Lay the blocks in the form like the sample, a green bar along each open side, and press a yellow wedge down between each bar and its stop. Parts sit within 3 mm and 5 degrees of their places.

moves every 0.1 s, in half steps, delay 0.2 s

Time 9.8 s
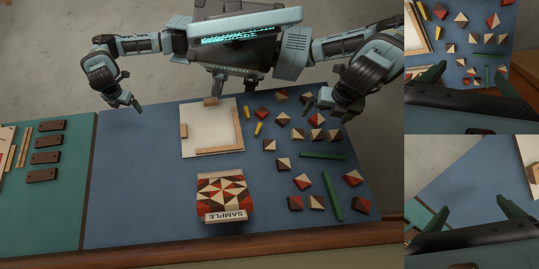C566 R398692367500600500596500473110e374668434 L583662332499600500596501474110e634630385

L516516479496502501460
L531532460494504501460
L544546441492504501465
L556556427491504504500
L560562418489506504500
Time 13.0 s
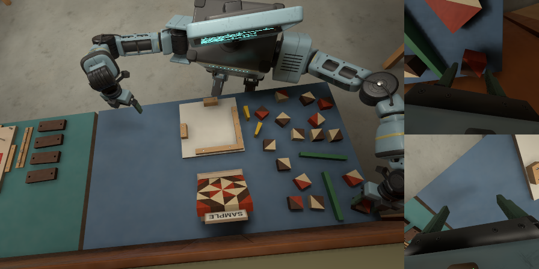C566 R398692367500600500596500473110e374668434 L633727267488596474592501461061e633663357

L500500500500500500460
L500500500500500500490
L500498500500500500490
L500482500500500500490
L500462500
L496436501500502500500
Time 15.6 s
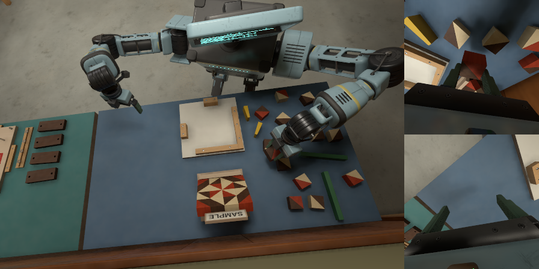C566 R398692367500600500596500473110e374668434 L544707319473596490537500407047e622639361

L394502562500528500500e427494457
L403502557500524502500e440524448
L417500548500518502500e448534451
L443502533500512502500e459522467
L465504519e474516480
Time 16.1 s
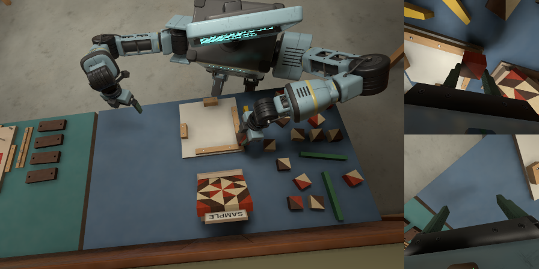C566 R398692367500600500596500473110e374668434 L516708336471596496514500401047e604639349

L483502509e490516488
L494504503e498516490
hold
hold
hold
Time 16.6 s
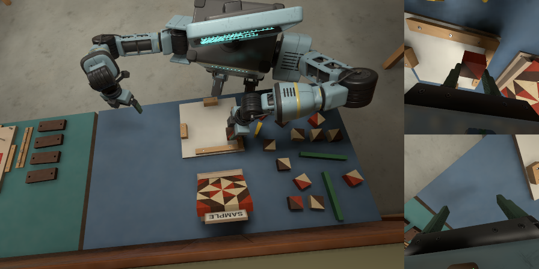C566 R398692367500600500596500473110e374668434 L509709340471596497510500401047e600643346

L502500500
hold
hold
hold
L497516494
L494532491
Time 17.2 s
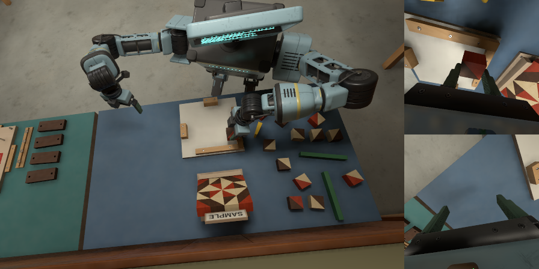C566 R398692367500600500596500473110e374668434 L510709340471596497510500401047e601643346

L495542493
L498544498e497528484
L500536502e503536483
L500526500e504530487
L502516498
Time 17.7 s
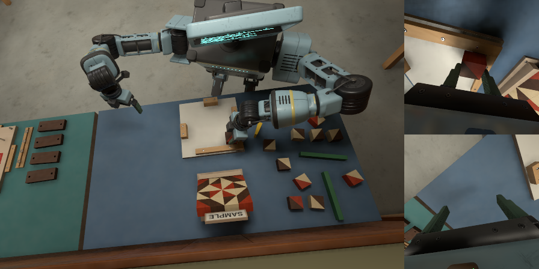C566 R398692367500600500596500473110e374668434 L509719338471596497510500401047e599649343

L506508497
L506502497
L506502497500500500510
L504502497500500500506
hold
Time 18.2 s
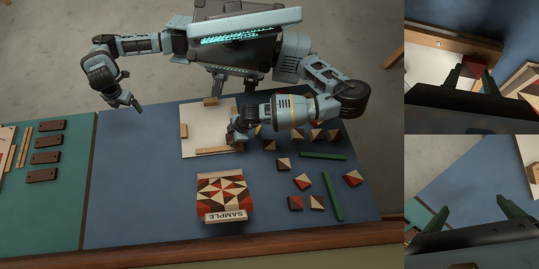C566 R398692367500600500596500473110e374668434 L510721338470595497510500401055e600651342

L500500500
hold
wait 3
L500482500
L500462500
L502438500501500496500
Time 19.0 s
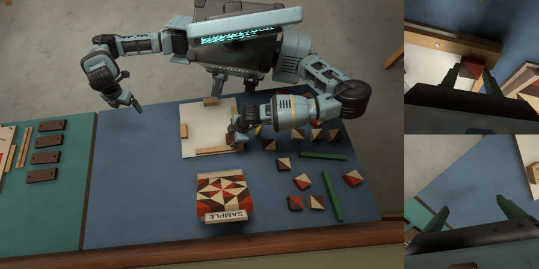C566 R398692367500600500596500473110e374668434 L510721337470595497510500401053e600651342

L502424500500500490500
L502436500502500487500
L502456500502500487500
L502468502501500486500e481496495
L502470502501502486500e481536475
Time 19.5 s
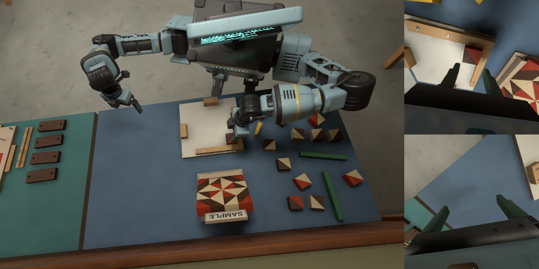C566 R398692367500600500596500473110e374668434 L511705338477597498510500401053e598642346

L500476500502502489500e486584456
L502486498e488590459
L504496497500498500500e494550481
hold
hold
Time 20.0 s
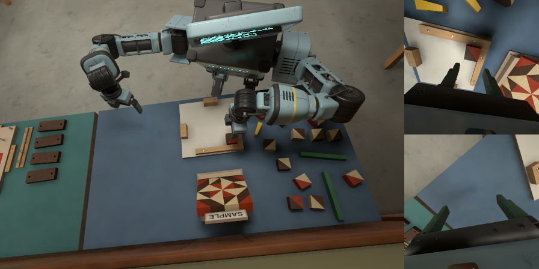C566 R398692367500600500596500473110e374668434 L511699337486599499510500400053e594657338

hold
hold
L502500498500500498500
L505498495498498498500
L509498492498498498500
L513498492497498496500e509488506
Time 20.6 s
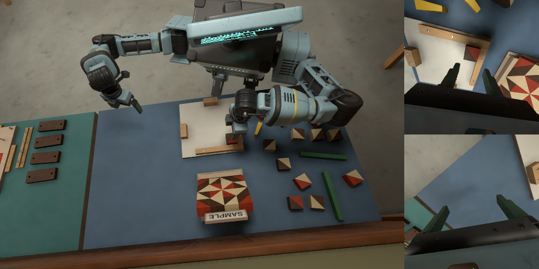C566 R398692367500600500596500473110e374668434 L512698337486599498511500401053e594656338

L518496489495496495500e510482508
L522494486495496495500e514482510
L525494483495494495500e516482511
L529492478493494495500e519478515
L533490478493492493500e519476517
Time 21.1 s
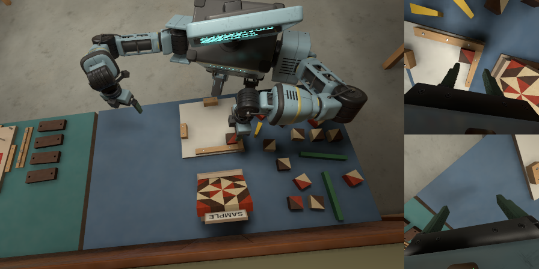C566 R398692367500600500596500473110e374668434 L516697334490599494514496401053e598652341

L536486477492492491500e522474518
L542484476492490491500e524474520
L548484475491490494500e529472525
L552482474490488492500e529472527
L556478475490488492500e530472529
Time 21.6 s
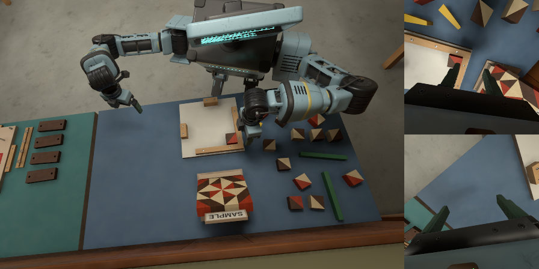C566 R398692367500600500596500473110e374668434 L526694328497599487521488403053e604645346

L559478477493486493500e532472533
L565476476493486493500e535474536
L569474477493484493500e536476538
L572474483493484493500e538476542
L577474486493482493500e541478545
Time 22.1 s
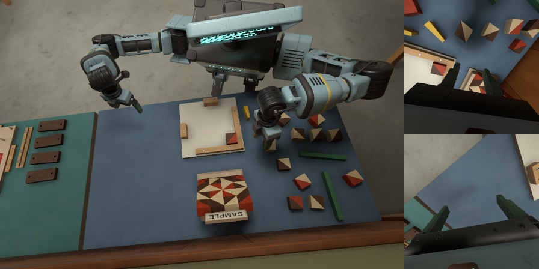C566 R398692367500600500596500473110e374668434 L543688321505598479532479408053e614638355

L577474488493482495500e541484545
L579474489493482497500e541488547
L580476495496482499500e544492549
L583478499496482499500e544496551
L582480503496482501500e544500553
